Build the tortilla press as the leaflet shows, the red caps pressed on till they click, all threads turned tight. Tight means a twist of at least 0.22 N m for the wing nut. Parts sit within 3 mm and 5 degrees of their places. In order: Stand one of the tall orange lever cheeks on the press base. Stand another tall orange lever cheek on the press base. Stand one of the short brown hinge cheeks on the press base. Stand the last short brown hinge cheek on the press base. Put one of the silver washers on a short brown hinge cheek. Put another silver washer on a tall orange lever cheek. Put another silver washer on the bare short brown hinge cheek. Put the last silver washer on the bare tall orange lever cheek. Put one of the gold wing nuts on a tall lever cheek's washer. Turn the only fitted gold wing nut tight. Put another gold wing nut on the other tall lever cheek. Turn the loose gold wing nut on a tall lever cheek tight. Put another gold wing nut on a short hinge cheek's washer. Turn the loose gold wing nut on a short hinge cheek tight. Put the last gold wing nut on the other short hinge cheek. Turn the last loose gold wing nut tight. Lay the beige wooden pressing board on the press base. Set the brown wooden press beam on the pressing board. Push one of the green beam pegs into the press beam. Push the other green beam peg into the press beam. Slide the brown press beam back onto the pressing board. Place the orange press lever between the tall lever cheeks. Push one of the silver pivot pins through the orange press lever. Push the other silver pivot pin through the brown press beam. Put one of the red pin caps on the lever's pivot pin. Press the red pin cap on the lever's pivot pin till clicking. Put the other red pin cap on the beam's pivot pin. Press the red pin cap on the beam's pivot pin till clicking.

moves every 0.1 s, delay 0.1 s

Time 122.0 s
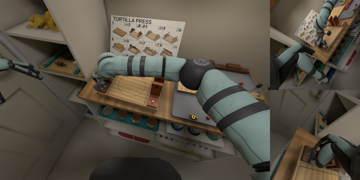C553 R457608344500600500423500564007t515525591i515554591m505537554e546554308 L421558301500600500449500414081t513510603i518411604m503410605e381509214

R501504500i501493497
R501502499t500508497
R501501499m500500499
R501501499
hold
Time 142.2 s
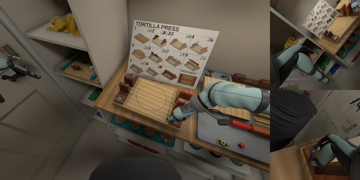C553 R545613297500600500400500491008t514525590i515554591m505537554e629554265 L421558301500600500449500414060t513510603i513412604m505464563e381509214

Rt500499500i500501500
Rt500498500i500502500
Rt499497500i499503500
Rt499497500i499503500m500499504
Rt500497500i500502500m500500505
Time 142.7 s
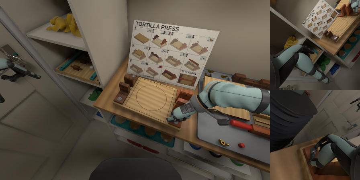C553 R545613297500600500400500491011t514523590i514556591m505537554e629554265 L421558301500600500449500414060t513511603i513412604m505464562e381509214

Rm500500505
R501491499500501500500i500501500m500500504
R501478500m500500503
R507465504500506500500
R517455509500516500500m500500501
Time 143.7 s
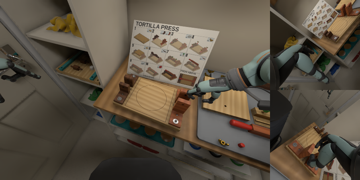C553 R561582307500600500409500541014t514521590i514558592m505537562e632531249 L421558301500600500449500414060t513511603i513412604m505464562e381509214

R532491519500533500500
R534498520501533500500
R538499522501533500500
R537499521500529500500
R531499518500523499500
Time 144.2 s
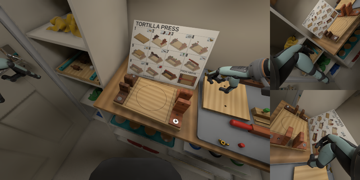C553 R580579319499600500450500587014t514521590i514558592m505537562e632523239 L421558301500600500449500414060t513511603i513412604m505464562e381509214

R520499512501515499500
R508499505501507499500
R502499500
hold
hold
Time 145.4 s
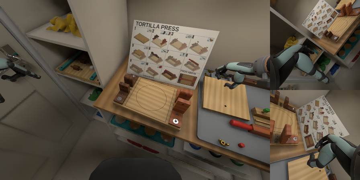C553 R587579323500600500468500595014t514521590i514558592m505537562e632523238 L421558301500600500449500414060t513511603i513412604m505464562e381509214

B493492498
B486484496
B478476495
B471469494
B465463492
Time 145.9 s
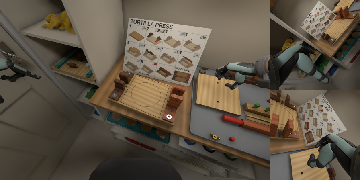C553 R588579322500600500468500595014t514521590i514558592m505537562e631522238 L422558300500600500449500414060t513511603i513412604m505464562e381508214

B461458491
B458455490
B457454489
B457454490
B458455490
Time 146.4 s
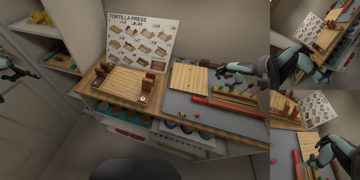C553 R587579323500600500468500595014t514521590i514558592m505537562e629523241 L421558301500600500449500414060t513511603i513412604m505464562e378509216

B461458491
B465462492
B471468493
B477475494
B484483496
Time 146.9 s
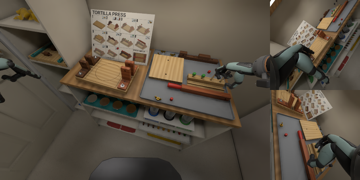C553 R587579324500600501468499595014t514521590i514558592m505537562e629523241 L421557302500600500449500414060t513511603i513412604m505464562e378509217

B492491498
hold
hold
hold
hold
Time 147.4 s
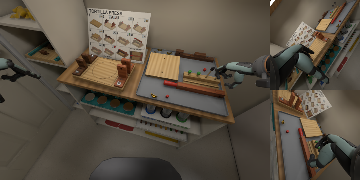C553 R587579323500600500467500595014t514521590i514558592m505537562e632523238 L421558301500600500449500414060t513511603i513412604m505464562e381509214

hold
hold
hold
hold
hold
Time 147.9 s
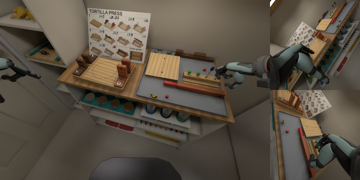C553 R587579323500600500468500595014t514521590i514558592m505537562e631523239 L421558301500600500449500414060t513511603i513412604m505464562e381509215

hold
L514505503500503500500t500495501i500506501
L529512507500506500500t500489501i500511501
L541518512500508500500t500488501i500512500
L549522516500510500500t500487500i500508499
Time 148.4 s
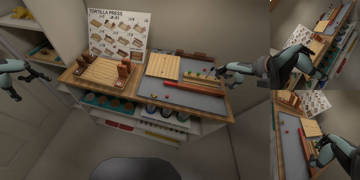C553 R587579323500600500468500595014t514521590i514558592m505537562e631523239 L429562304499600500444499417048t513503605i513422606m505464562e378509221

L553524517500511499500t500488500i500508499
L554523518501510499500t500488500i500511500e489572591
Re500500500 L554522517501510499500t500488500i500513500e511562586
L556522516501511500500t500490500i500511500
L556523516501511500500t500492500i500505500
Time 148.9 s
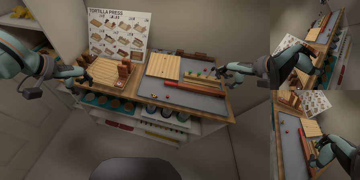C553 R587579323500600500468500595014t514521590i514558592m505537562e632523238 L459575313500600499428499430022t513485605i513438605m505464562e373538265

L556524516501511500500t500498500i500503500
L555524516501511500500t500497500i500502500
L554524516501511500500t500493498i501509498m500500499
L553524517501511499500t500498500i500501500m499500500
L553524517501511499500m500500501
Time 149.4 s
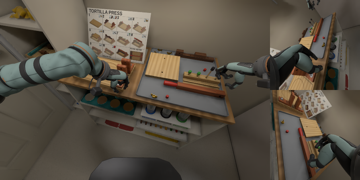C553 R587579323500600500468500595014t514521590i514558592m505537562e631523238 L490589323500600499415499447010t513477604i513446605m505464562e396557295

L553524516501511500500m500500501
L553525516501511500500
L553524517501511499500
L549524516501510499500e551519506
L533525511501507500500e536519500
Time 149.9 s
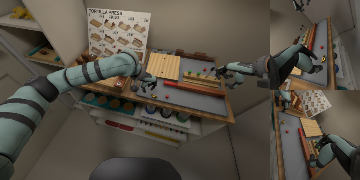C553 R587579323500600500468500595014t514521590i514558592m505537562e631523238 L520603332500600499406499466013t513479605i513443605m505464563e425569306

L515524505502504500500
L504514502
L499503500501500499500
hold
L499499499
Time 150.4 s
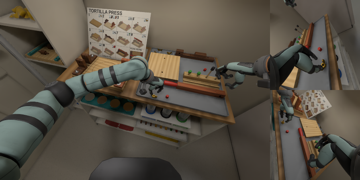C553 R587579323500600500468500595014t514521590i514558592m505537562e631522237 L527611335500600500404500471013t513479605i513443605m505464563e436575306

hold
hold
hold
L497498500
hold
L499499499
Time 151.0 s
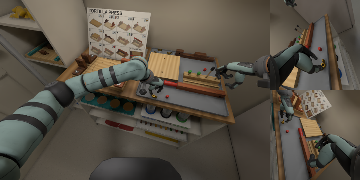C553 R587579323500600500468500595014t514521590i514558592m505537562e631522237 L527611335500600500404500471013t513479605i513443605m505464563e435575306

hold
hold
L499507499
L498515499
L498515499
L499512499
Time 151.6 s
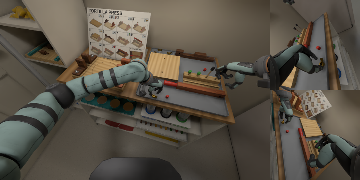C553 R587579323500600500468500595014t514521590i514558592m505537562e631522238 L527615335500600500404500471013t513479605i513443605m505464563e435577305

L499506499
hold
hold
Lt500496500i500503500
Lt500494500i500505500
Lt500494500
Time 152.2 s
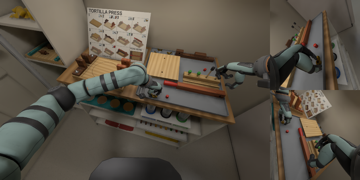C553 R587579323500600500468500595014t514521590i514558592m505537562e631522237 L527619335500600500404500471011t513477605i513444605m505464563e435579304

Lt500495500i500505500
Lt500495500i500505500
Lt500497499i500503499
Lt500493497i501507497m500500498
L499499499t501489496i502511496m500500497
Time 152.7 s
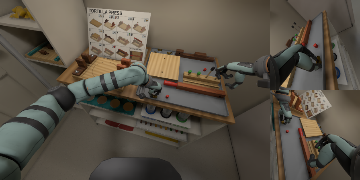C553 R587579323500600500468500595014t514521590i514558592m505537562e631523238 L527619335500600500404500471005t513473605i513448606m505464563e435579304

Lt501488496i502511496
Lt501488496m500500497
Lt501492498i501507498m500500497
Lt500495499i500504499
Lm500500497
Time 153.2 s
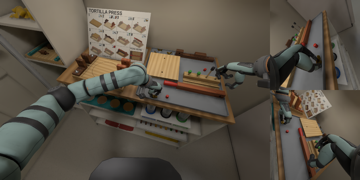C553 R587579323500600500468500595014t514521590i514558592m505537562e631522237 L527619335500600500404500471003t513472604i513449605m505463558e435579304

L499496499
L498486499t501494498m500500498
L494475501500502500500
L477474506500508500500
L460478512500514500500
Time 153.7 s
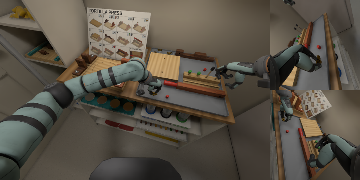C553 R587579323500600500468500595014t514521590i514558592m505537562e631523237 L524612336500600500404500474004t513472604i513448605m505463555e434576305

L450480516499517500500t500494498i501507498m500499499
L447482517499518500500t501492498i502508497
L446483517500519500500t501491497i502510497m500499498
L447483517500519500500t501489497i502511497
L448484517500519500500t501488496i501511496
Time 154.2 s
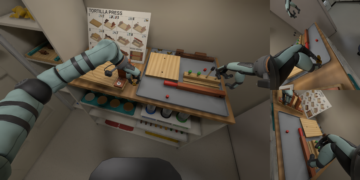C553 R587579323500600500468500595014t514521590i514558592m505537562e631522237 L497603345500600500400500506004t513472604i514449605m505462554e419570304

L451488516500517500500t501487496i501512496
L466501510499512500500
L482513505499506501500
L493511501500502501500
L498503499
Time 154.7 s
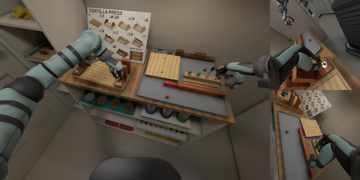C553 R587579323500600500468500595014t514521590i514558592m505537562e631522237 L479603351500600499404501528003t513471604i513449605m506462553e415567303

hold
hold
L499500499
L499502499
L499503498
L499503498
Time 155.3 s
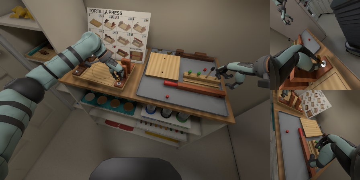C553 R587579323500600500468500595014t514521590i514558592m505537562e631522237 L479604351500600500404500528003t513471604i513449605m506462553e414568303

L499503499
L499503499
L499502499
L499502499
L499503499
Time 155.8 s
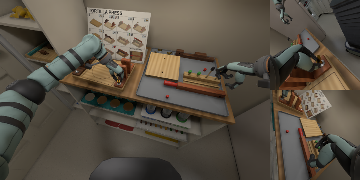C553 R587579323500600500468500595014t514521590i514558592m505537562e631522237 L479606351500600500404500528003t513471604i513449605m506462553e414569303

L499503499
L499502499
hold
hold
Lt501494498i501507498
Lt501500500i500501500
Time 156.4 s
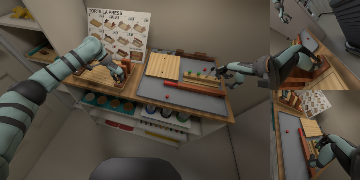C553 R587579323500600500468500595014t514521590i514558592m505537562e631522238 L479608351500600500404500528003t513471604i513449605m506462553e415570303

Lt500501500i500499500
Lt500501500i500498500
Lt500502500i500498500
Lt500503500i500498500
Lt500509500i500492500m500501503
Lt500514500i500487500
Li500489500m500501506
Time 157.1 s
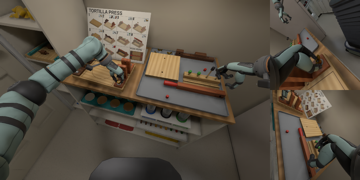C553 R587579323500600500468500595014t514521590i514558592m505537562e631522237 L479608351500600500404500528010t513476604i513444606m506462554e415570302

Lm500501506
Lm500500505
hold
Lm500500502
hold
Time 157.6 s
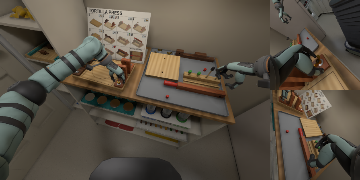C553 R587579323500600500468500595014t514521590i514558592m505537562e631522237 L479608351500600500404500528027t513488604i513433606m506464562e415570303

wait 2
L496494498
L493491496500499500500
L488493490500495500500
L483497485500490500500
L479499490500487500500
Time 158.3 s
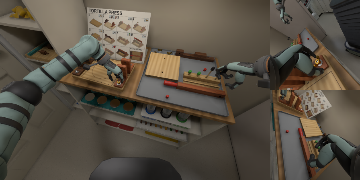C553 R587579323500600500468500595014t514521590i514558592m505537562e631522237 L476606349500600500403500525027t513488604i513433606m505464563e410569301

L478499499500487500500
L483499509500487500500i501504499
L491500516500487500500i500506499
L503500517500487500500i500507499
L514499513500487500500
